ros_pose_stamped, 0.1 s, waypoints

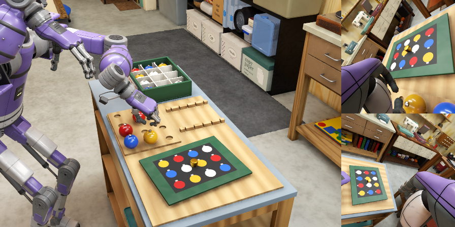R 489 -271 408, 0 0 -100, 100 0 0, 96, tips 15 -12 123, 21 106 124, 4 106 125, -13 107 122. L 614 -49 101, 7 24 -97, -99 12 -4, 5, tips 17 -32 106, 18 -62 108, 7 -43 74, -10 -40 66. Base. Camera 1016 -1058 825, -26 81 -53, 96 29 -2
right_pose: {position: {x: 0.4893, y: -0.2713, z: 0.4077}, orientation: {x: -0.707, y: -0.707, z: -0.001, w: 0.000}}
right_gripper: {position: 0.0960}
right_thumb: {thumb_x: 0.0150, thumb_y: -0.0120, thumb_z: 0.1231}
right_index: {index_x: 0.0211, index_y: 0.1056, index_z: 0.1242}
right_middle: {middle_x: 0.0040, middle_y: 0.1063, middle_z: 0.1253}
right_ring: {ring_x: -0.0125, ring_y: 0.1067, ring_z: 0.1216}
left_pose: {position: {x: 0.6138, y: -0.0494, z: 0.1006}, orientation: {x: -0.659, y: 0.742, z: 0.067, w: 0.104}}
left_gripper: {position: 0.0052}
left_thumb: {thumb_x: 0.0175, thumb_y: -0.0323, thumb_z: 0.1064}
left_index: {index_x: 0.0178, index_y: -0.0617, index_z: 0.1082}
left_middle: {middle_x: 0.0066, middle_y: -0.0433, middle_z: 0.0740}
left_ring: {ring_x: -0.0101, ring_y: -0.0404, ring_z: 0.0656}
base: {forward: 0.0000, left: 0.0000, turn_left: 0.000}

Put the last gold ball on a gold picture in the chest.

right_pose: {position: {x: 0.4893, y: -0.2709, z: 0.4081}, orientation: {x: -0.707, y: -0.707, z: 0.000, w: 0.000}}
left_pose: {position: {x: 0.6149, y: -0.0440, z: 0.0823}, orientation: {x: -0.659, y: 0.742, z: 0.067, w: 0.104}}
left_thumb: {thumb_x: 0.0175, thumb_y: -0.0317, thumb_z: 0.1064}
left_index: {index_x: 0.0177, index_y: -0.0616, index_z: 0.1081}
left_middle: {middle_x: 0.0066, middle_y: -0.0435, middle_z: 0.0729}
left_ring: {ring_x: -0.0101, ring_y: -0.0404, ring_z: 0.0644}
base: {forward: -0.0004, left: 0.0002, turn_left: 0.000}
